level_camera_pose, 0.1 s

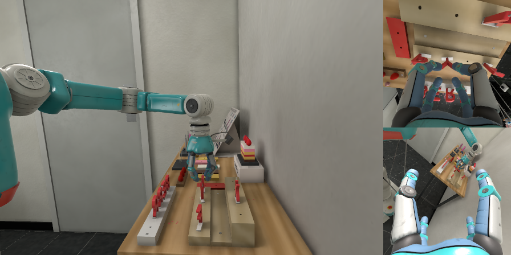R -101 27 -3, 3 43 90, 99 11 -8, 126, tips 0 -73 123, 72 0 123, 0 72 123, -72 0 123. L 20 234 575, 0 100 -1, 75 0 -66, 32, tips 0 23 123, 22 0 123, 0 -23 123, -22 0 123. Camera 340, -1 14 99, 100 5 0
R475507249503543590599511492126t500500500i500500500m500500500r500500500 L505559394500600499575500434032t500500500i500500500m500500500r500500500

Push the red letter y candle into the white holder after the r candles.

L505560394500600499575500434030t500498500i499500500m500502500r501500500
